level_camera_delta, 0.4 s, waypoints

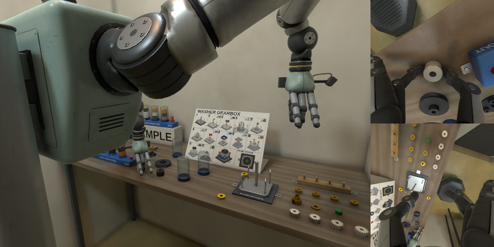R 339 151 652, 0 100 -1, -21 -1 -98, 56, tips 0 -38 145, 23 101 131, 0 35 147, -23 102 129. L -237 452 1008, 1 100 -4, -43 4 90, 35, tips 0 29 145, 23 -100 132, 0 -24 147, -23 -102 129. Base. Camera 1291, -1 22 97, 100 3 0

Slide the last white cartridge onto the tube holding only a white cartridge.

R500500500500500500501t500500500i500502499m500500500r500500500 L500473500500500500482t500488497i500503502m500517494r500505504 B500500500
